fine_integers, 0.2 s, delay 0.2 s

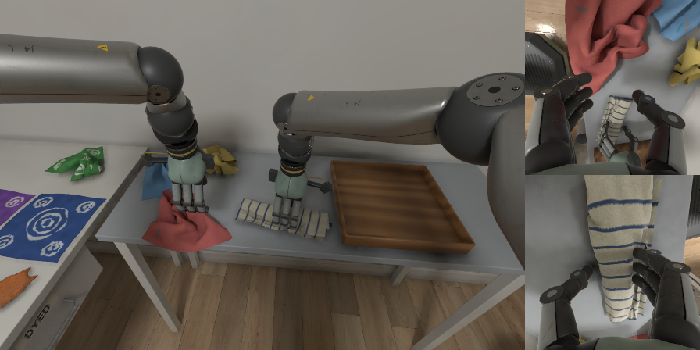R 607 -23 19, -1 0 -100, -98 20 1, 58, tips 0 -38 145, 23 37 146, 0 37 147, -23 37 147. L 558 197 117, 18 0 -98, 98 -1 18, 59, tips 0 39 145, 23 -37 147, 0 -37 146, -23 -38 147. Base. Camera 140 9 550, 75 7 -66, 9 -100 0
60661,-2289,1925,19795,-24249,-49,5810,0,-3845,14492,2303,3679,14648,0,3735,14688,-2303,3716,14670,55842,19727,11726,21360,21257,1928,5926,0,3949,14530,2303,-3745,14653,0,-3748,14647,-2303,-3757,14704,0,0,0

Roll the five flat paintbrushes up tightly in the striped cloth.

60697,-2314,1651,19801,-24252,-42,5833,0,-3898,14489,2303,3634,14595,0,3720,14686,-2303,3635,14667,55829,19750,11727,21362,21257,1929,6001,0,3995,14533,2303,-3782,14656,0,-3785,14650,-2303,-3794,14708,1,-1,0
